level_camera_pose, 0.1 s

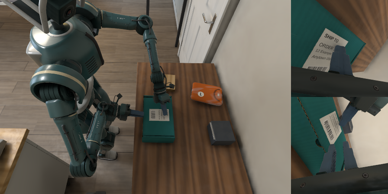R -12 837 438, 97 25 -2, 25 -96 -9, 16. L 123 852 456, 24 76 -60, 32 -65 -69, 0. Base. Camera 959, 1 83 55, 100 -1 0
R497709360597525498525404491016 L531713364524576440532435431000 B500500500

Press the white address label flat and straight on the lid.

R500707350592538497536411473016 L524713364524576440532436430000
